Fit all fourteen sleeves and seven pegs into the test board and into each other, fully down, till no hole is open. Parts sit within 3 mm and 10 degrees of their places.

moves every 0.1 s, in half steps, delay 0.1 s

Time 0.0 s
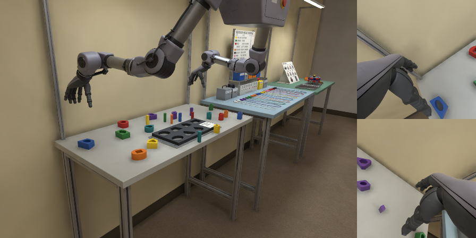C518 R536571664500600500424500565096t515488623i526605624m505606625r484606622l460602603e606530588 L395571527500600500576500435096t515512623i526395624m505394625r484394622l460398603e486521478

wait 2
Rr501490501l500498501
Rr504458494l505476507
Rr505437467l511447495
Rr503451447l512441467
Rr501480455l507464454
Rr500498478l501491467
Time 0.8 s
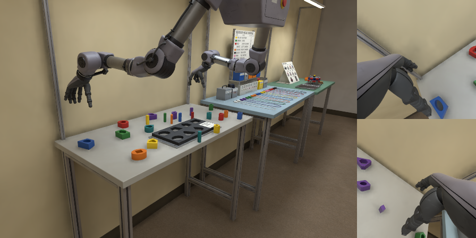C518 R536571664500600500424500565096t515488623i526605624m505606625r489542589l472547596e606530588 L395571527500600500576500435096t515512623i526395624m505394625r484394622l460398603e486521478

Rr500500493l499502486
Rl500501494
R503504495 L507500499499502502500
R509508487 L520500496501504503500
R517514471 L541500494502508505500
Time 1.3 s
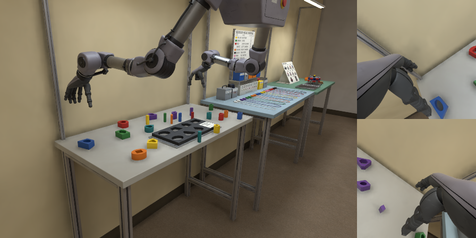C518 R536571664500600500424500565096t515488623i526605624m505606625r489540566l473538560e606530588 L395571527500600500576500435096t515512623i526395624m505394625r484394622l460398603e486521477

R526520457 L559500489501510507500
R535526444 L580496489502514510500
R542528434 L593490489504516509500
R542524434 L593486489505516507500
R536518442 L579484490504514506500
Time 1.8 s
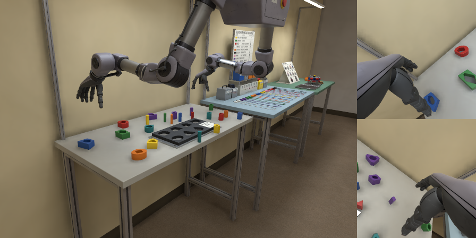C518 R543576653500600500424500565096t515488623i526605624m505606625r489540566l473538560e615532577 L411570525492600502569507428096t515512623i526395624m505394625r484394622l460398603e500527465

R527510455 L558486496504510504500
R520506470 L539488497504506502500
R511504483 L521494497
L507498499500502500500
R500500500
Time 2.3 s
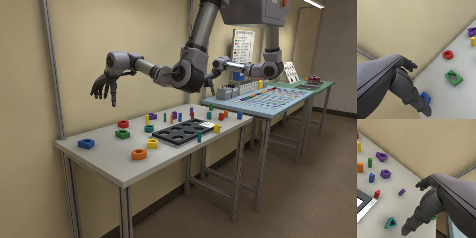C518 R549579642500600500424500565096t515488623i526605624m505606625r489540566l473538560e623532568 L425567523489599505563511423096t515512623i526395624m505394625r484394622l460398603e510529456

hold
hold
B500501505
B500502517
B500505535
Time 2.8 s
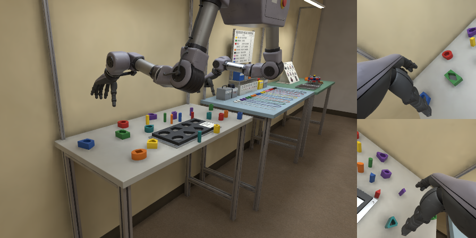C518 R549579642500600500424500565096t515488623i526605624m505606625r489540566l473538560e623532568 L425567523489599505562511423096t515512623i526395624m505394625r484394622l460398603e510529455

B500507551
B500509564
B501510570
B501510573
B501509569
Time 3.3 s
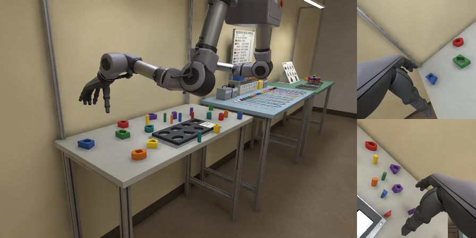C518 R523579632500600500413500550096t515488623i526605624m505606625r489540566l473538560e610532573 L423567492488599503575511435096t515512623i526395624m505394625r484394622l460398603e519529442

B500508562
B500507550
B500505533
B500502516
L501500503 B501501511
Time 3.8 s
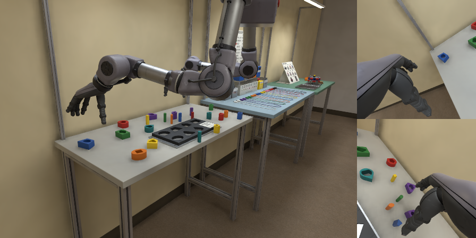C518 R498579616500600500405501532096t515488623i526605624m505606625r489540566l473538560e594532575 L427567459488599501587511451096t515512623i526395624m505394625r484394622l460398603e532529429

B502502521
B503505539
B503507555
B504509566
B504509573
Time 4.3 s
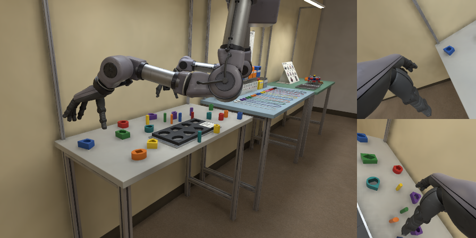C518 R486579607500600500402500522096t515488623i526605624m505606625r489540566l473538560e586532576 L431566444487599500591511461096t515512623i526395624m505394625r484394622l460398603e538529424

B504509572
B504508567
B504507558
L500500500500500500500 B503505544
B501503527
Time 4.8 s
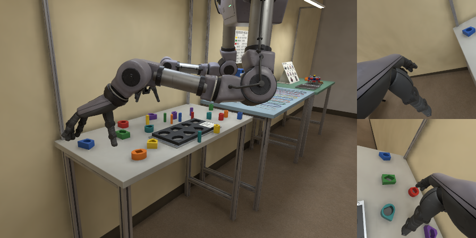C518 R460579580500600500400500498096t515488623i526605624m505606625r489540566l473538560e565532573 L446566408488599497598511483096t515512623i526395624m505394625r484394622l460398603e555529414

hold
L499500502
hold
hold
hold
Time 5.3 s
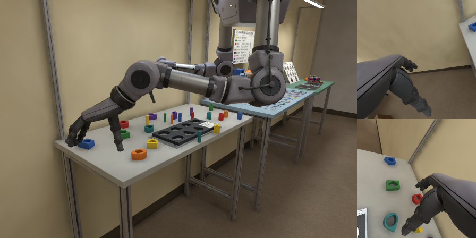C518 R457579574500600500400500493096t515488623i526605624m505606625r489540566l473538560e561532573 L451567402488599496599511488096t515512623i526395624m505394625r484394622l460398603e559529413

R502512501t500503501i500498501m500497500
R504526502500502500500t500506501i499494501m500494500
R509546500t500509501i499491501m500491500
R512560499500504500500t500510500i499490500m500490500
R519576498t500510500i499491500m500489500
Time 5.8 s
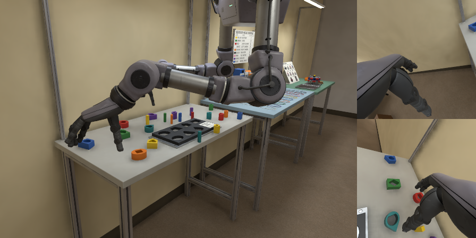C518 R457584574500600500400500494090t515494624i525599626m505600625r489540566l473538560e562532572 L451567402488599496599511488096t515512623i526395624m505394625r484394622l460398603e559529413

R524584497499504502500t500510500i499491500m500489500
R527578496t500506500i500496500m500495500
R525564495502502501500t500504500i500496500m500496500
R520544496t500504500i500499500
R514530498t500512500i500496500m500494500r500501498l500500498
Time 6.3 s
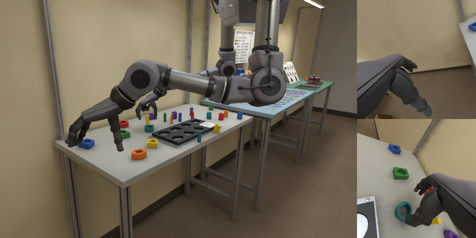C518 R463603573500600500400500497066t515507624i524587626m505587625r489540566l473538560e564533567 L451567402488599496599511488096t515512623i526395624m505394625r484394622l460398603e559529413

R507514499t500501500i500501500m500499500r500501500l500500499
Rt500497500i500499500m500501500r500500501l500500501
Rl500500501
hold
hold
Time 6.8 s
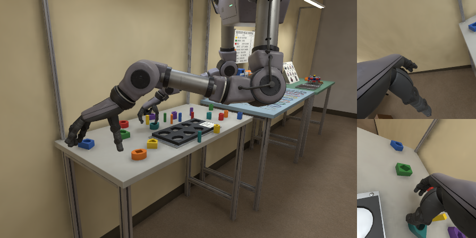C518 R465607573500600500400500497061t515509624i524585626m505585625r489540566l473538560e565533566 L451567402488599496599511488096t515512623i526395624m505394625r484394622l460398603e559529413

hold
hold
R494486504500502500500t500498500i500502500m500502500
R486472506500504500500t500495500i501505500m500505500
R460468518500508500500t500493500i501507500m500507500
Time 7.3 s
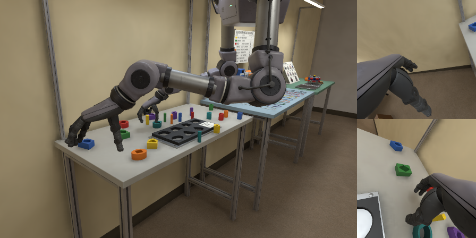C518 R464605573500600500400500498064t515507624i524586626m505587625r489540566l473538560e565533566 L451567402488599496599511488096t515512623i526395624m505394625r484394622l460398603e559529413

R435478527500512500500m500505500
R409486539500516500500
R395494543500520500500
R389498547500522500500
R389502547500522500500
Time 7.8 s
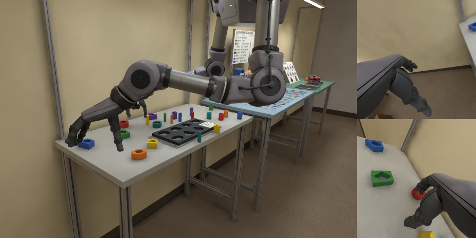C518 R444601582500600499401500511076t515501624i525592626m505592625r489540566l473538560e549533568 L451567402488599496599511488096t515512623i526395624m505394625r484394622l460398603e559529413

R406510540500518500500
R427520530502514501500
R457528519502508501500
R480528508502504501500
R496520500
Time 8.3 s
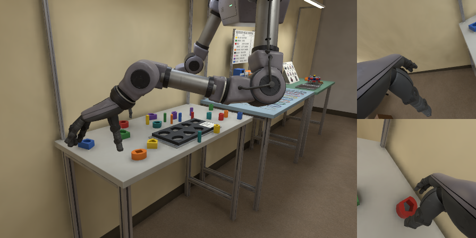C518 R425605590500600499403501523076t515501624i525592626m505593625r489540566l473538560e523527568 L450566402488599496599511488096t515512623i526395624m505394625r484394622l460398603e559529413

hold
hold
hold
R500504500
R499510502
R499518502
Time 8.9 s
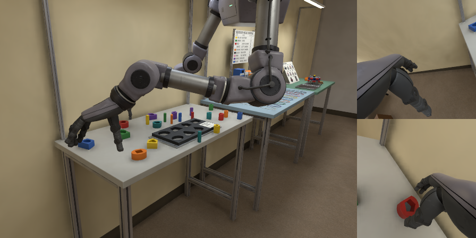C518 R425607590500600500403500524076t515501624i525592626m505593625r489540566l473538560e520527567 L451567402488599496599511488096t515512623i526395624m505394625r484394622l460398603e559529413

R499524502
R500526500
R500524500
R502518501
R502512501
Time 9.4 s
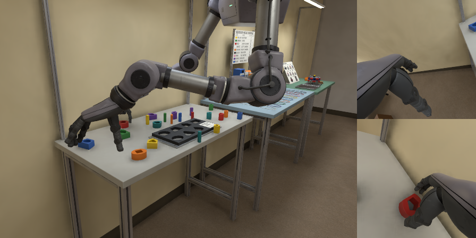C518 R424613590500600500403500524076t515501624i525592626m505593625r489540566l473538560e516525566 L451567402488599496599511488096t515512623i526395624m505394625r484394622l460398603e559529413

R500506500
hold
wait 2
Rt500504500i500498500m500497500
Rt500505500i500496500m500495500
Rt500505500m500495500
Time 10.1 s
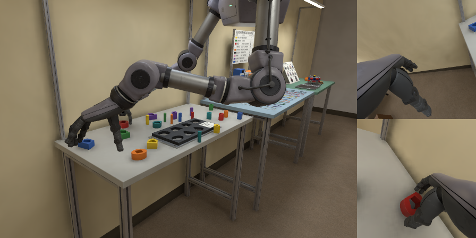C518 R425615590500600500403500524075t515502624i525592626m505592625r489540566l473538560e514524566 L451567402488599496599511488096t515512623i526395624m505394625r484394622l460398603e559529413

Rt500505500i500496500m500495500
Rt500505500i500496500m500495500
Rt500504500i500496500m500495500
Rt500504500i500496500m500495500
Rt500499500i500496500m500500499
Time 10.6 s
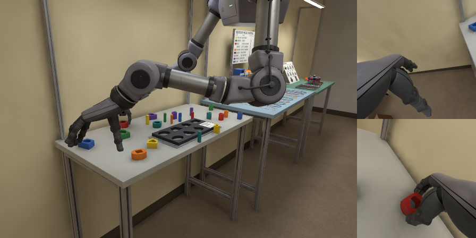C518 R425615590500600500403500524060t515509624i524584626m505584625r489540566l473538560e514524566 L451567402488599496599511488096t515512623i526395624m505394625r484394622l460398603e559529413

Ri500496500m500501500
Rt500513499i500496499m500494499r500500499l500500499
Rt502528496i499490499m500487498r500500497l500500497
Rt503537492i499485498m500483496
R500490500t503535493i499484498m500483496r500500497l500500498
R500476500500498500500t503536492i499481498m500480496r500500497l500500498
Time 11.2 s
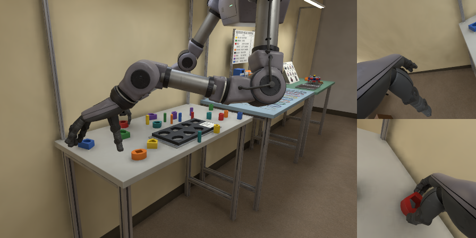C518 R425615590500600500403500524056t515511624i524583625m505583625r489540564l473538557e514524566 L451567402488599496599511488096t515512623i526395624m505394625r484394622l460398603e559529413

R509456496500492500500r500500497l500500498
R524438488500482500500r500500497l500500498
R548436472500466500500
R567446460500450500500m500481495r500501497l500501498
R581460451500440500500
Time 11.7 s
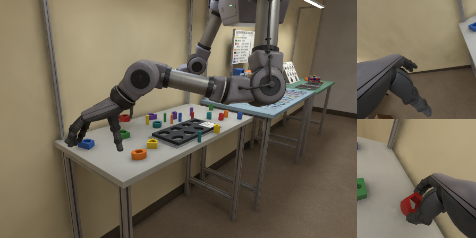C518 R429603588500600500401500512056t515511624i524582625m505582625r489540559l473538554e529529569 L451567402488599496599511488096t515512623i526395624m505394625r484394622l460398603e559529413

R584474448498436499500
R585488447498434499500r500501498l500501498
R584496448498434499500
R584500448498436499500
R584500448498436499500
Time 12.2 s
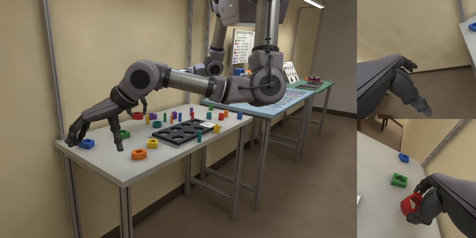C518 R451597575499600501409500458056t514511624i524582625m505582625r488542556l472539551e550531576 L451567402488599496599511488096t515512623i526395624m505394625r484394622l460398603e559529413

R584502448496436498500
R584502448497436496500
R583502450499436497500
R584506448498434499500
R580518453498440499500
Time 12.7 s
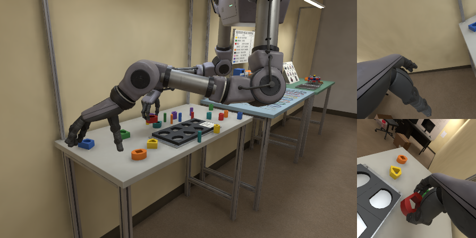C518 R472597562500600501446500416056t514511624i524582625m505582625r488542556l472539551e561531579 L451567402488599496599511488096t515512623i526395624m505394625r484394622l460398603e559529413

R565532461498452499500
R546540472499466497500
R524538483499480497500
R507526495
R501514498
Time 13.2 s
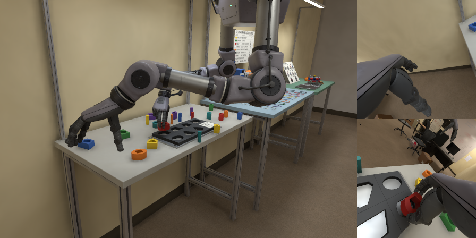C518 R487604553500600500481500402056t514511624i524582625m505582625r488542556l472539551e564532572 L451567402488599496599511488096t515512623i526395624m505394625r484394622l460398603e559529413

R500504500t505537491r500501500l500501500
hold
hold
hold
hold
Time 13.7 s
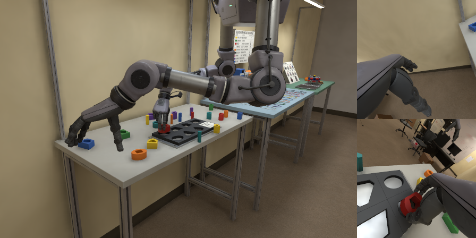C518 R487606553500600500481500402056t516511624i524582626m505582625r488543556l472540551e564532572 L451567402488599496599511488096t515512623i526395624m505394625r484394622l460398603e559529413

R503502499
R503506499
R503510499499500502500
R500510500
R500510500
R500510500t502536492
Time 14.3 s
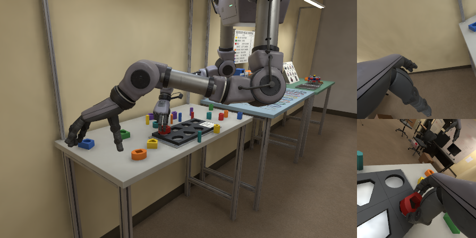C518 R487608553499600499481499402056t516511624i524582626m505582625r488543556l472540551e564532572 L451567402488599496599511488096t515512623i526395624m505394625r484394622l460398603e559529413

R500510500
R500510500
R500512500
R500512500
R500510500
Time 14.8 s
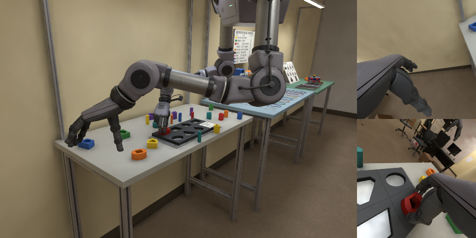C518 R487611552499600499481499402056t515511624i524582626m505582625r488543556l472540551e563532571 L451567402488599496599511488096t515512623i526395624m505394625r484394622l460398603e559529413

R500510500
hold
hold
hold
Rt503528495i499487499m500485497
R499498502t501510499i500495500m500495499
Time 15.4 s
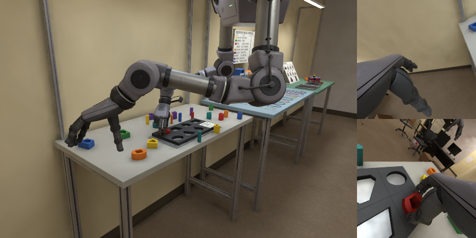C518 R487613552499600499481499402056t515511624i524582626m505582625r488543556l472540551e562532570 L451567402488599496599511488096t515512623i526395624m505394625r484394622l460398603e559529413

Rt500499500i500501500m500501500
R500498500
R500498500t500499500
Ri500501500m500501500
Rt500498500i500503500m500503500
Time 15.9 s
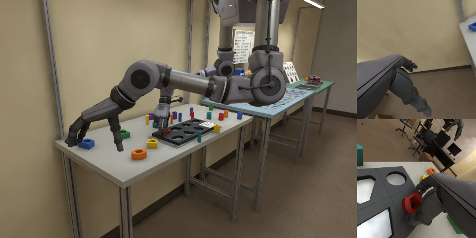C518 R487612552499600499481499402061t515508624i524584626m505584626r488543556l472540551e562532570 L451567402488599496599511488096t515512623i526395624m505394625r484394622l460398603e559529413

R500498500t500493500i501507500m500507500r500499503l500499502
R497486501t500492500i501508500m500507500r500499505l500499504
R491472500500504500500t500496500i500504500m500504500r500499505l500499504
R469456500500510500500m500500499r500499505l500499505
R443448498501518498500t500501500i500498500m500499500r500499505
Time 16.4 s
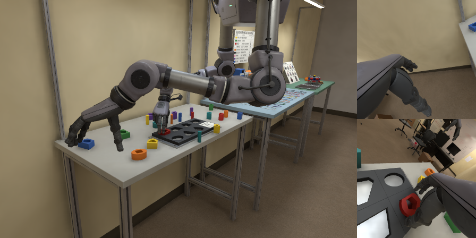C518 R486608552499600499479499402075t515502624i525592626m505591626r488542561l473539555e563532571 L451567402488599496599511488096t515512623i526395624m505394625r484394622l460398603e559529413

R411458498500526500500t500501500r500499504l500499503
R388474495500534500500
R379490495500538500500l500499501
R376496493500540500500
R373500494502540501500
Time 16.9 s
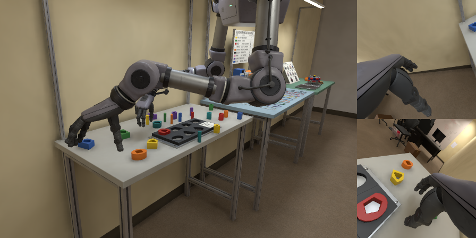C518 R461601552500600500454500411073t515502624i524591626m505591626r489540566l473538559e549533568 L451567402488599496599511488096t515512623i526395624m505394625r484394622l460398603e559529413

R379502495502538501500
R393510495502534501500
R416520498502526501500
R449528499502516501500
R478528500502508501500
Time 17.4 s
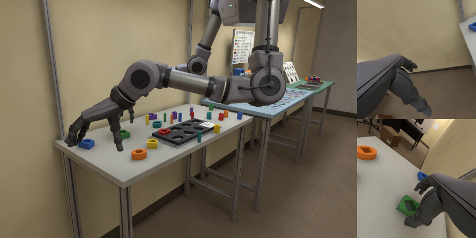C518 R434604551501600500431500428073t515503624i524590626m505591626r489540566l473537559e525529561 L451567402488599496599511488096t515512623i526395624m505394625r484394622l460398603e559529413

R496522500
hold
hold
hold
R502504501t500501500m500498500
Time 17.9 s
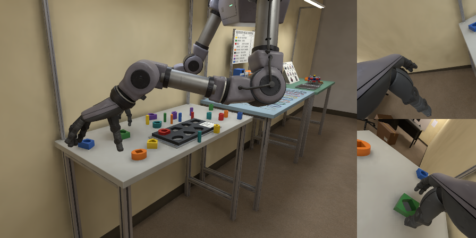C518 R432607551501600500429501429073t515503624i524590626m505591626r489540566l473537559e521528559 L451567402488599496599511488096t515512623i526395624m505394625r484394622l460398603e559529413

R500510500t500504500i500496500m500496500
R501518498499500502500t500509500i500497500
R501524498t500501500i500501500m500499500
R503526499t500501500i500499500m500499500
R500522500t500498500
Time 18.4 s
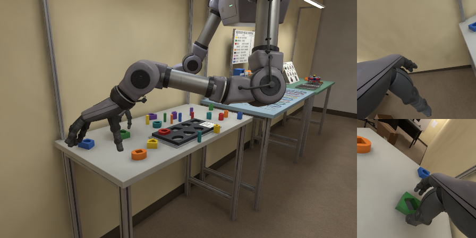C518 R433611550500600500429500429066t515507625i524589626m505587626r489540566l473537559e520527559 L451567402488599496599511488096t515512623i526395624m505394625r484394622l460398603e559529413

R500518500
R500512500
hold
R500502500
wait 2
Rt500501500i500499500m500498500
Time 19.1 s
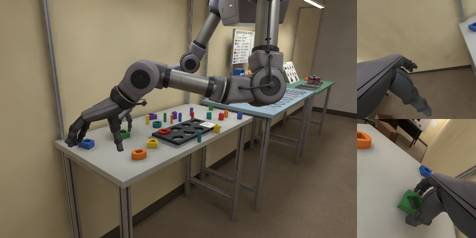C518 R433614550500600500429500429065t515507625i524587626m505587626r489540566l473537559e517526559 L451567402488599496599511488096t515512623i526395624m505394625r484394622l460398603e559529413

Rt500504500i500496500m500495500
Rm500495500
Rt500504500i500496500m500495500
Rt500504500i500496500m500494500
Rt500504500i500495500m500494500
Rt500504500i500495500m500494500
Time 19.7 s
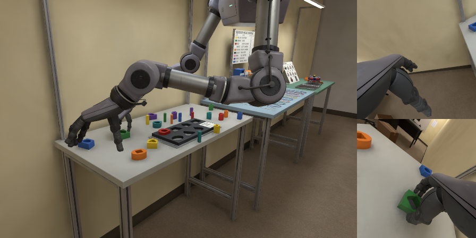C518 R433614550500600500429500429054t515512625i524582626m505579626r489540566l473537559e517526559 L451567402488599496599511488096t515512623i526395624m505394625r484394622l460398603e559529413

Rt500504500i500495500m500494500
Rt500504500i499494500m500499500
Rt500499500i499494500m500500499
Rt500501500i500499500m500498499
Rt501514498i500494499m500491498r500500499l500500499
